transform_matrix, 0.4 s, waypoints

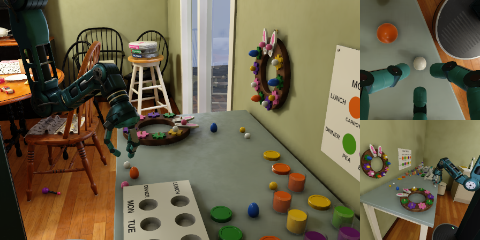R 258 -274 58, 0 0 -100, -26 97 0, 31, tips 0 -24 152, 20 12 153, -20 12 153. Base. Camera -44 -1158 521, 45 81 -37, 87 -50 -2
matrix: -0.966 -0.257 -0.001 0.258 -0.257 0.966 0.001 -0.274 0.001 0.002 -1.000 0.058; gripper: 0.031; thumb: 0.000 -0.024 0.152; index: 0.020 0.012 0.153; middle: -0.020 0.012 0.153
base: 0.000 0.000 0.000

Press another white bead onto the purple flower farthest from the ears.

matrix: -0.967 -0.257 -0.001 0.258 -0.257 0.967 0.001 -0.274 0.001 0.001 -1.000 0.018; gripper: 0.030
